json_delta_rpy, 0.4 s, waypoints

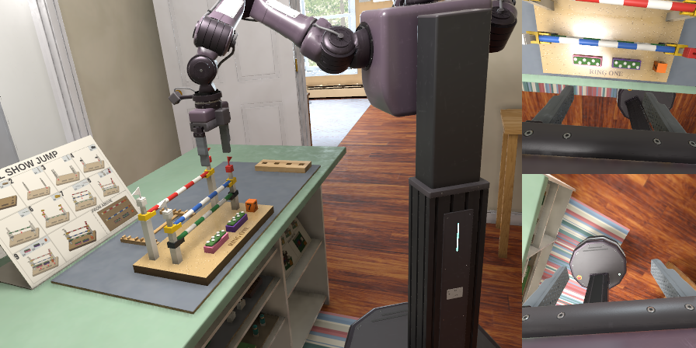R 420 -136 1099, 0 0 -100, 0 -100 0, 110. L -67 579 1071, 0 0 -100, 83 -55 0, 92. Base. Camera -1096 587 1379, 93 -10 -34, -15 -98 -11

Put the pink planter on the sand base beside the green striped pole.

{"right": {"position": {"x": -0.1, "y": 0.2, "z": 0.0}, "rotation": {"roll": -0.1, "pitch": 0.1, "yaw": 0.0}}, "left": {"position": {"x": 1.4, "y": 0.9, "z": -0.5}, "rotation": {"roll": -0.1, "pitch": 0.2, "yaw": 0.5}}, "base": {"forward": 0.5, "left": -0.3, "turn_left": 0.0}}
